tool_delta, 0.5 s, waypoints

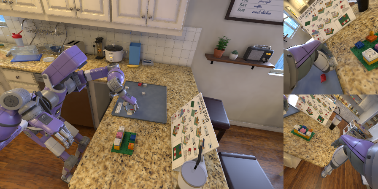R -314 537 394, 0 100 0, 97 0 -24, 96, tips 15 -12 123, 21 106 124, 4 106 125, -13 107 122. L -29 675 736, 1 100 0, -99 1 14, 25, tips 15 -27 124, 24 -67 125, 5 -68 125, -10 -42 56. Base. Camera 782, 5 58 81, 100 -8 0

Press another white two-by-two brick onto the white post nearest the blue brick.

R500500500 L602523496499500501486t504464485i498520493m500517492r500500500 B500500500
